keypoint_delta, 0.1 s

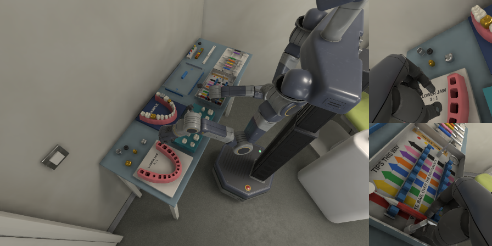R 200 997 823, -3 100 6, 49 -3 87, 0, tips 15 35 124, 16 57 126, 6 44 64, -10 42 58, -22 42 52. L -76 851 450, 0 100 0, 98 0 -21, 8, tips 15 -31 124, 15 -63 125, 6 -44 75, -10 -40 66, -21 -39 60. Base. Camera 1025, 0 84 54, 100 0 0

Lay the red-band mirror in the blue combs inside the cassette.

R500501500498499496503499503t500499500i500501500m500500500r500500500l500500500 L500500500504500499496500501t500501501i499499500m500500500l500500500 B500500500
